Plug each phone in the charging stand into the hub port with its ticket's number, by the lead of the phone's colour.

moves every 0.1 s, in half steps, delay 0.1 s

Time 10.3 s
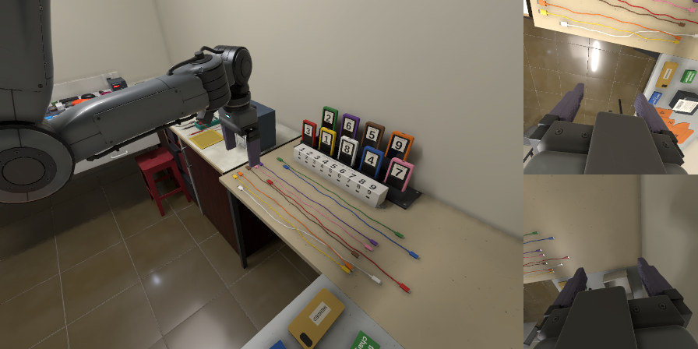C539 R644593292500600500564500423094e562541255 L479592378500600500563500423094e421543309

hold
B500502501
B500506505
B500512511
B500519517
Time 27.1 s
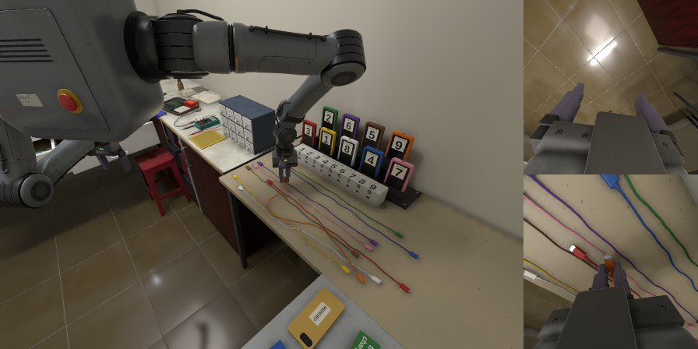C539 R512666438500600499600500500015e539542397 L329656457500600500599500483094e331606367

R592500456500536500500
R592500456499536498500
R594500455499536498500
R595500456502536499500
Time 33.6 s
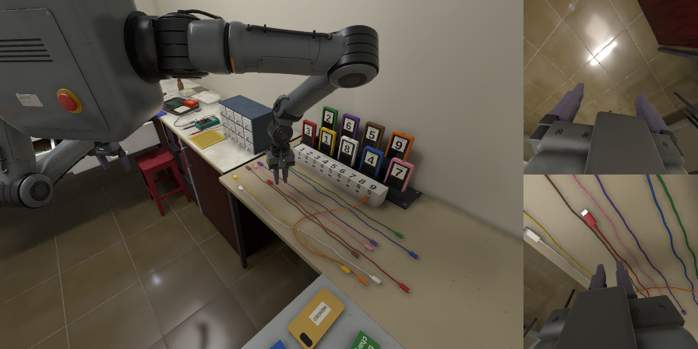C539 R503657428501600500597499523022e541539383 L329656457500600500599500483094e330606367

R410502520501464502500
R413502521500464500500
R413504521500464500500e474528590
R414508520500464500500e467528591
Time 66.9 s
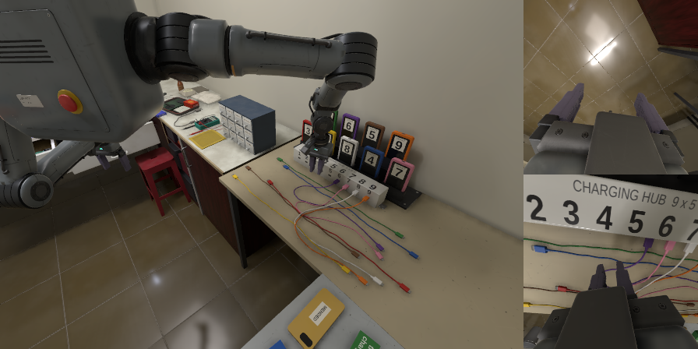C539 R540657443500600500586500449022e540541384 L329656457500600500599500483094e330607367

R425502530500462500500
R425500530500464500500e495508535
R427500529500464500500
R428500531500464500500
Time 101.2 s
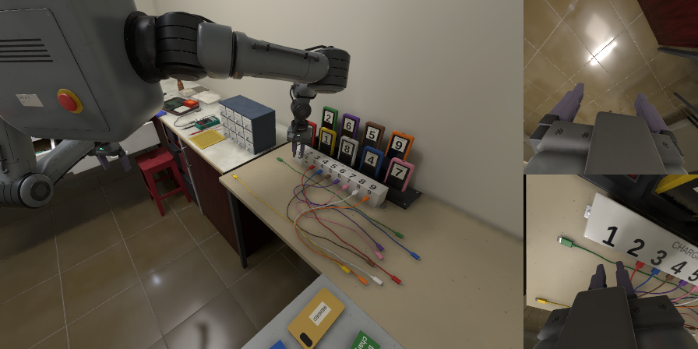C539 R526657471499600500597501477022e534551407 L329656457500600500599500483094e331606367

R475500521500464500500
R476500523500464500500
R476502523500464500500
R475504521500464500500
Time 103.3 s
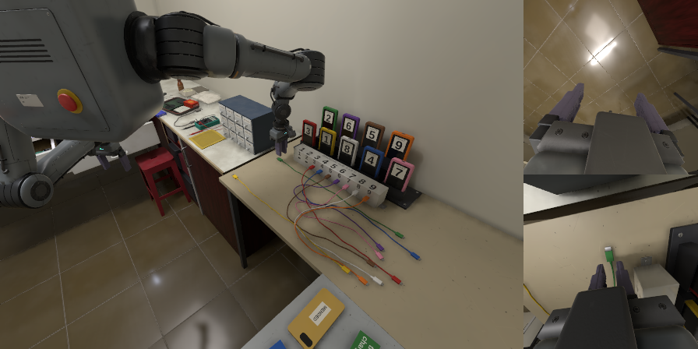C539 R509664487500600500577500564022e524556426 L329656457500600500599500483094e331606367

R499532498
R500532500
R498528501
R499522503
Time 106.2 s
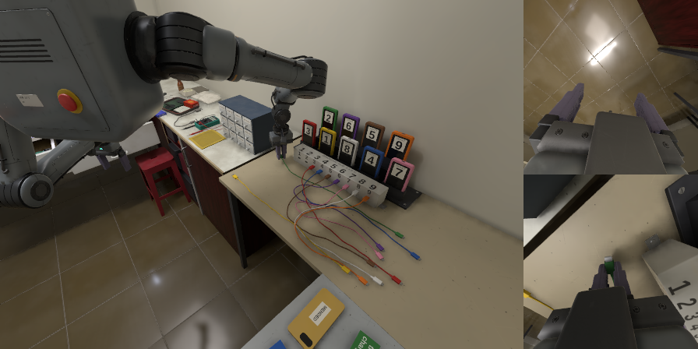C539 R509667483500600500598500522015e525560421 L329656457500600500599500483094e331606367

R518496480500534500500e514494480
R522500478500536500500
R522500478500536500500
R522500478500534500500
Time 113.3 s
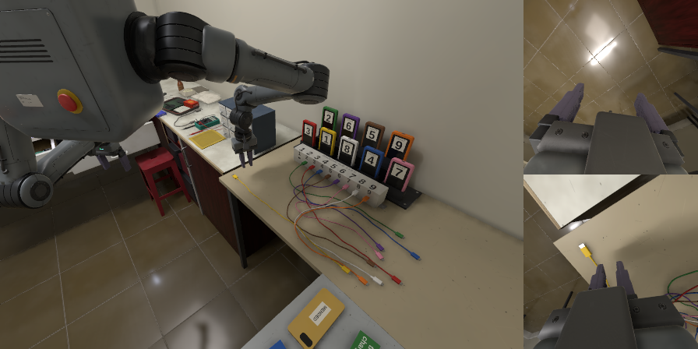C539 R469658458501600500591499540022e525563419 L329656457500600500599500483094e330607367

R458518492498472501500
R466518494500478500500
R476512495500486500500
R486508496500490500500
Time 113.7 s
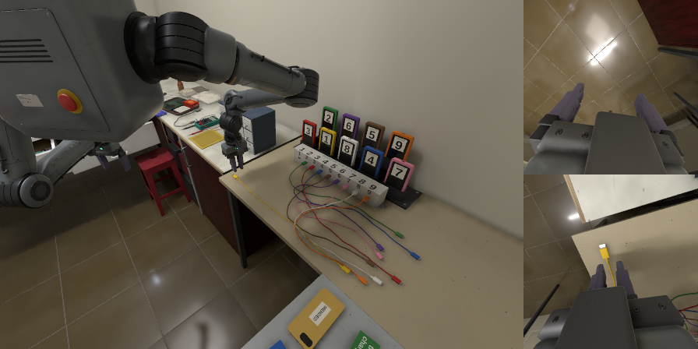C539 R460662456501600500581500559022e520567424 L329656457500600500599500483094e330607367

hold
hold
hold
R498506501501500502500
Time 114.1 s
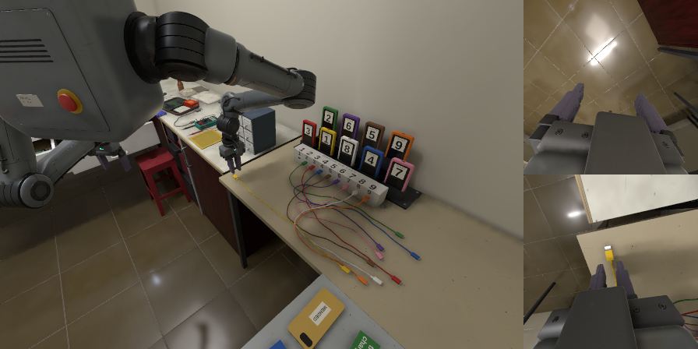C539 R458663456501600500578500562022e519568425 L329656457500600500599500483094e331607367

R498516501
R498528501500498500500
R497536502500496500500
R498536501
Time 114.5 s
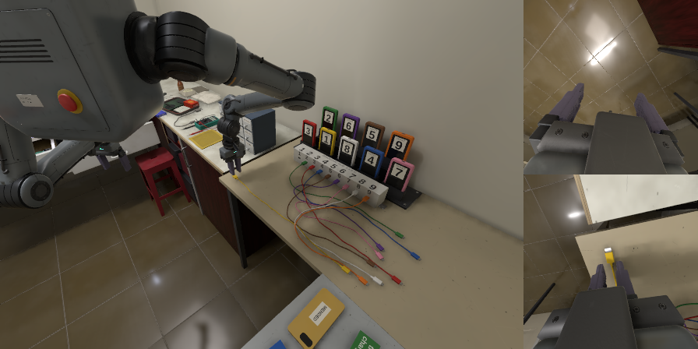C539 R458667456500600500578500563022e518570425 L329656457500600500599500483094e331607367

R500532500501498502500
R500522500
R500514500
hold
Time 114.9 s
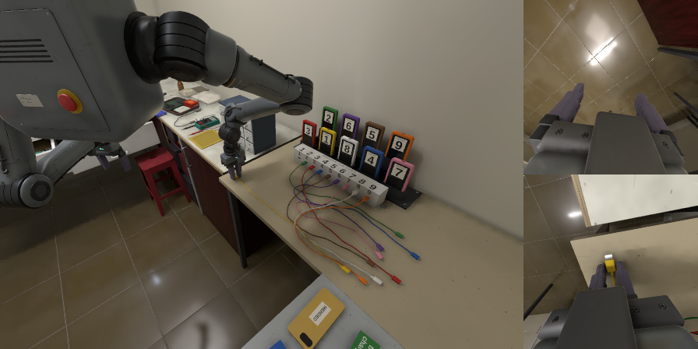C539 R457673456499600500577500564022e517572424 L329656457500600500599500483094e331607367

hold
hold
R500500500500500500478
hold
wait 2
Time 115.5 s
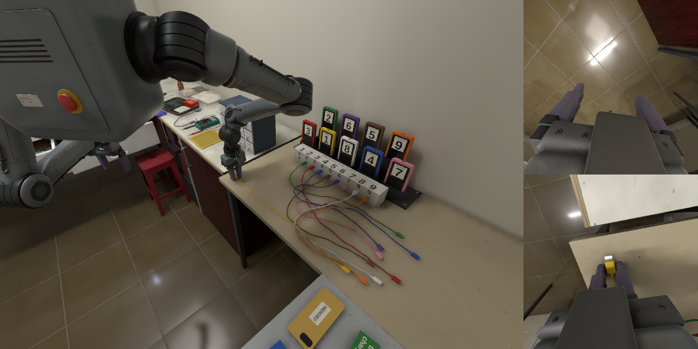C539 R457674456499600500577500564022e517573424 L329656457500600500599500483094e331607367

hold
hold
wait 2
R504494502500504500500
R506486503500510500500
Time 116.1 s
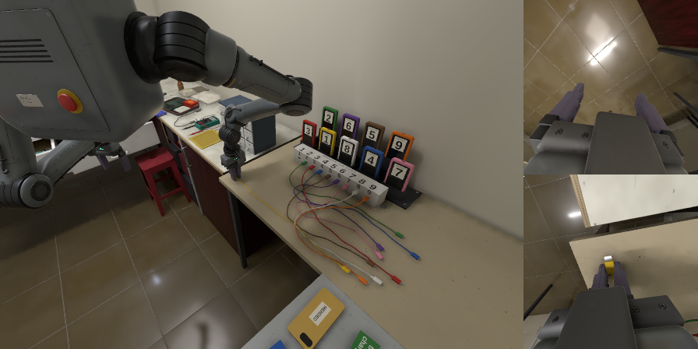C539 R457674456499600500577500564015e517573424 L329656457500600500599500483094e331607367

R513478506500516500500
R522472510500524500500
R530472512500530500500
R539474515499534498500e518478492
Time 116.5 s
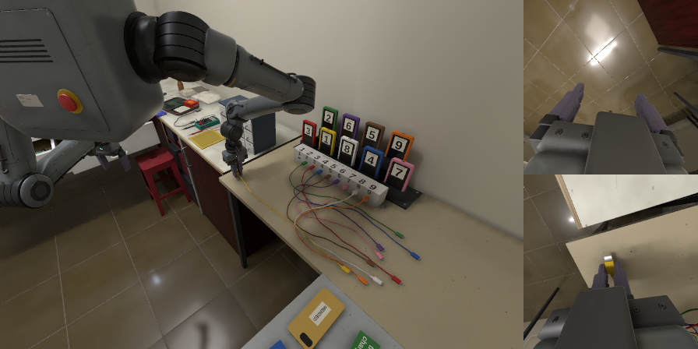C539 R460670458499600501584500554015e519571422 L329656457500600500599500483094e331607367

R545484518500536500500e520476491
R551492519500536500500e520482483
R552498518500536500500
R554500517500536500500
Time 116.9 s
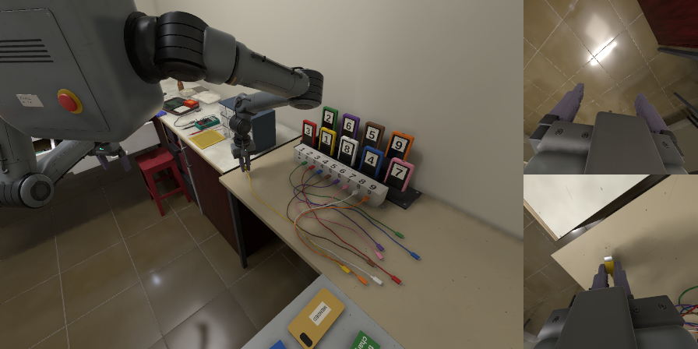C539 R470666461500600501595500530015e523566420 L329656457500600500599500483094e331607367

R555500519500536500500
R556500521500536500500
R555500519500536500500
R555500519500534500500
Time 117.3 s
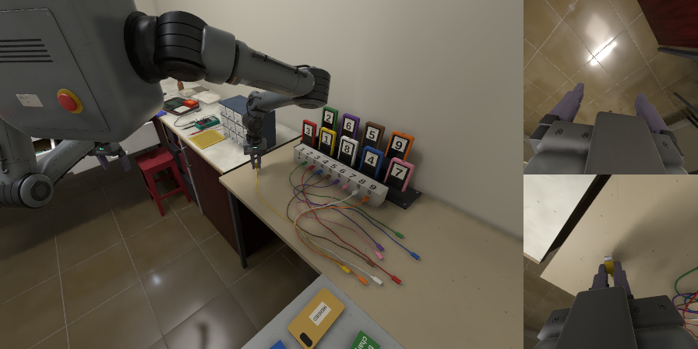C539 R482666465500600500600500503015e526564415 L329656457500600500599500483094e331606367

R555500519500534500500
R555500519502536499500
R555500519502536499500
R555500519500536500500
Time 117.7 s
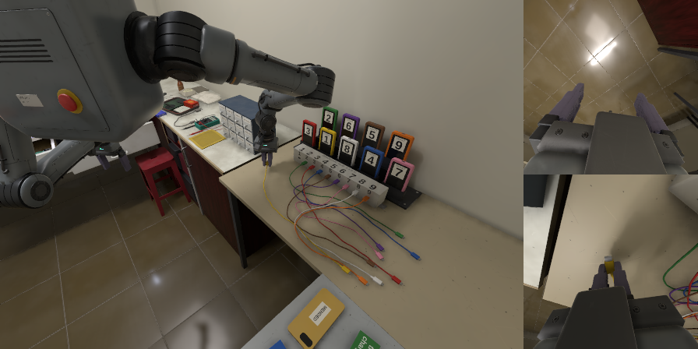C539 R494666469500600501597500476015e528563413 L329656457500600500599500483094e331606367

R555500519500536500500
R555500519500536500500
R554502517500536500500
R553502515500536500500
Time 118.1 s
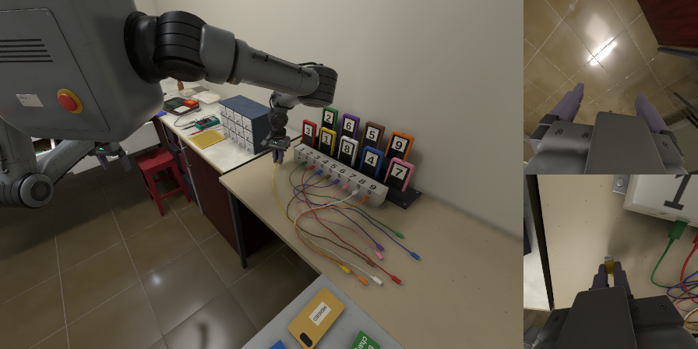C539 R507666473500600501587500450015e529562412 L329656457500600500599500483094e331606367

R549502508500532500500e503492501
R543502503502528499500
R536502498502524499500
R526504494500518500500
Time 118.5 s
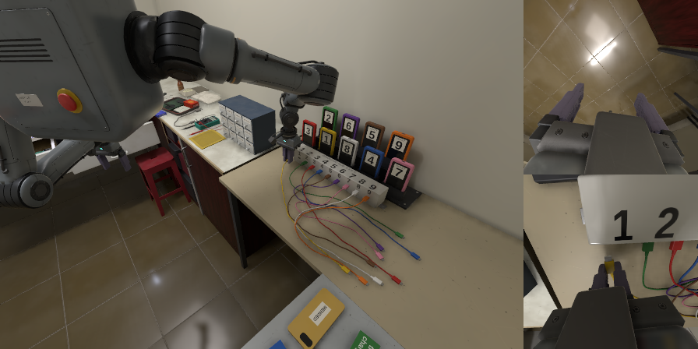C539 R517666475500600501572501430015e530561411 L329656457500600500599500483094e331606367

R519504496500512500500
R512502497500508500500
hold
hold
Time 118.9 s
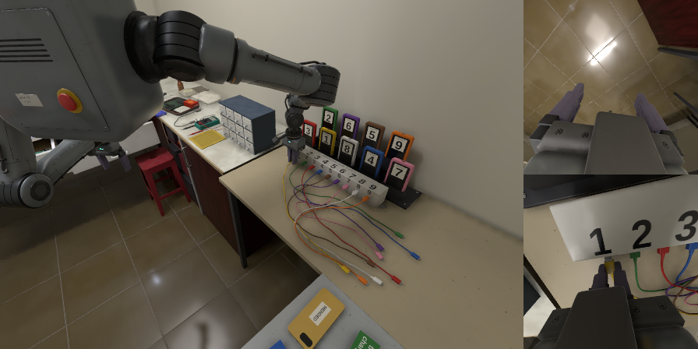C539 R522667474500600501564500423015e530561410 L329656457500600500599500483094e331606367

hold
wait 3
R498500501
hold
hold
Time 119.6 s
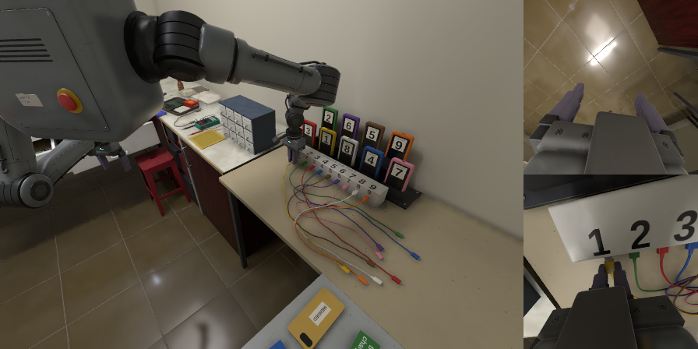C539 R522667474500600501564500423015e530561410 L329656457500600500599500483094e331606367

hold
R506500506
R512500512498502501500
R513500514
R512500512
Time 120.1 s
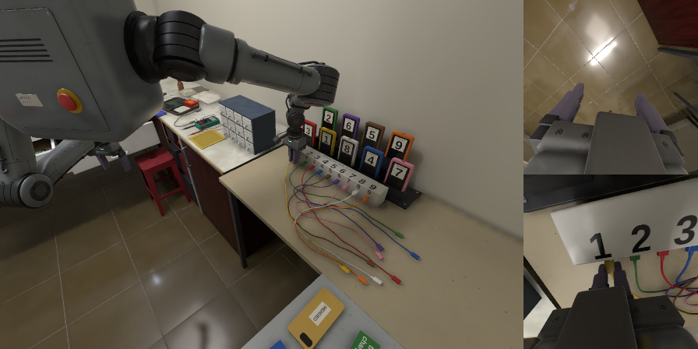C539 R523667475500600500563500423015e530561411 L329656457500600500599500483094e331606367

R511498510501500497500
R513494511504502495500
R522490517506502494500
R529484522508504493500
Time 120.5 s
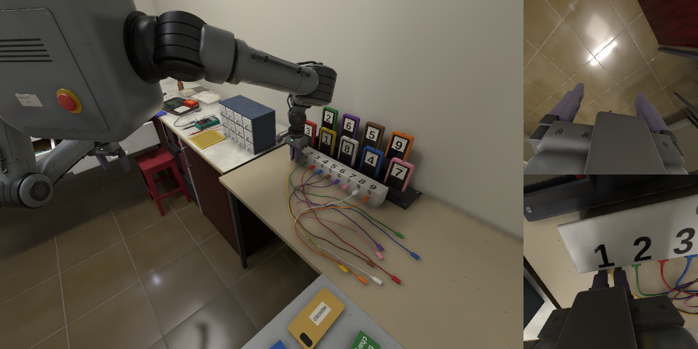C539 R525667477501600501563500422015e529561413 L329656457500600500599500483094e331606367

R534480526509504492500
R537478527509504492500
R537476527
R533478525
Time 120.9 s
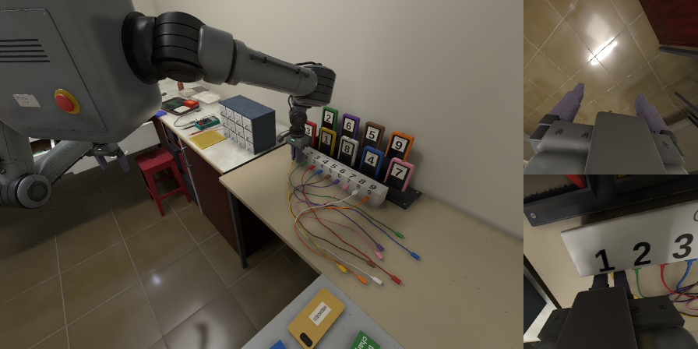C539 R526667478501600502563501422015e529561413 L328656456499600500599500483094e331606367

R517488513502502496500
R501498502497498499500
R499500498498498501500
hold
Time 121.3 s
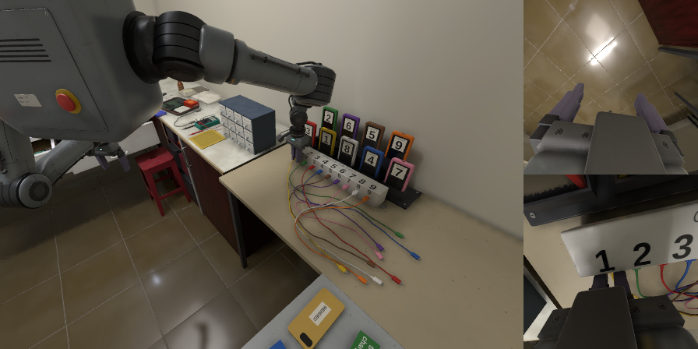C539 R526667478500600500563500422015e528562413 L329656457500600500599500483094e331606367

R499500498500500500500
hold
R499500498498500501510
R499500498500500500507
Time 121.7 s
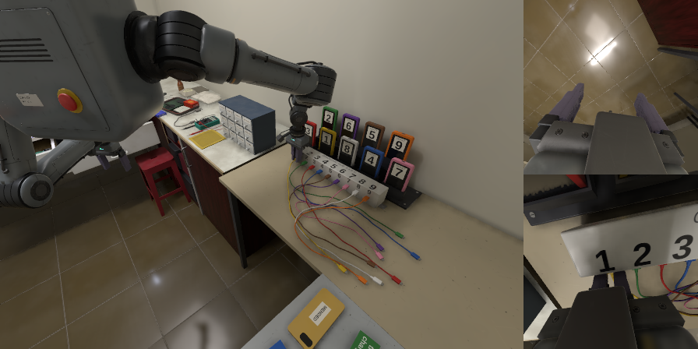C539 R526667478500600501563500422015e529562413 L329656457500600500599500483094e331606367

hold
hold
R500500500
hold
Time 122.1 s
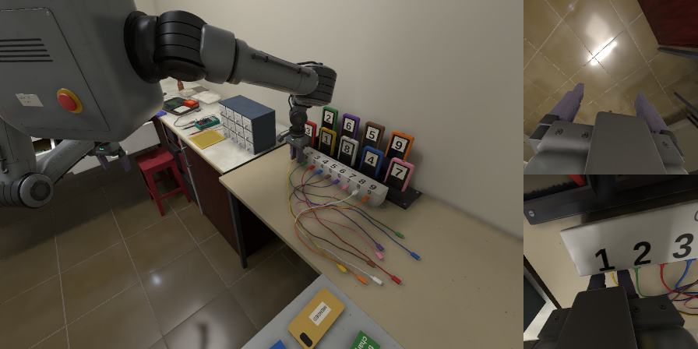C539 R526667477500600501563500423025e529562413 L329656457500600500599500483094e331606367

hold
hold
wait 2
R500490500
R498476497498498501500
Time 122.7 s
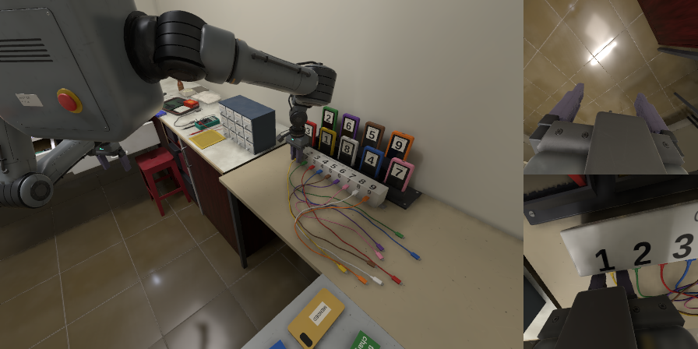C539 R526667477500600501563500423022e529562413 L329656457500600500599500483094e331606367

R500458484497496499500
R502448468496490500500
R510462441489482502500
R516484417484474500500
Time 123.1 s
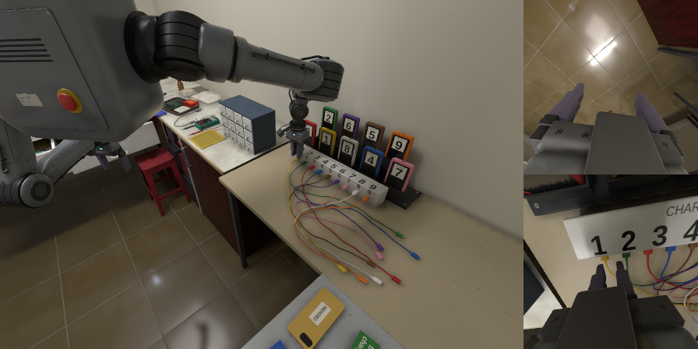C539 R526658472500600498568498426022e532558409 L329656457500600500599500483094e331606367

R518498404482468501500
R520500403480468502500
R520500403479470500500e515478466
R521500405481468499500e514476469
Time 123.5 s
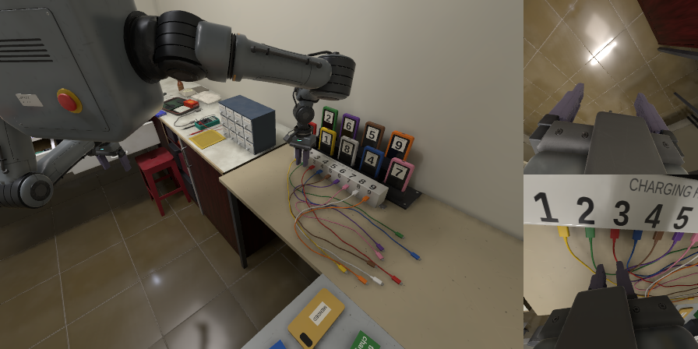C539 R530657451501599484583490445022e536553401 L329656457500600500599500483094e331606367

R521500405482468501500
R521500405482470501500
R521500405482470501500
R521498405482468501500
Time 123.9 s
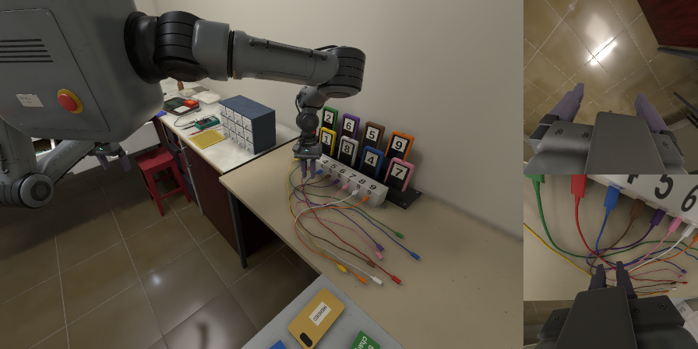C539 R534657430506596472593484468022e538549393 L329656457500600500599500483094e331607367

R522498406482468501500
R522500406482470501500
R522500406481470499500
R522500406481468499500
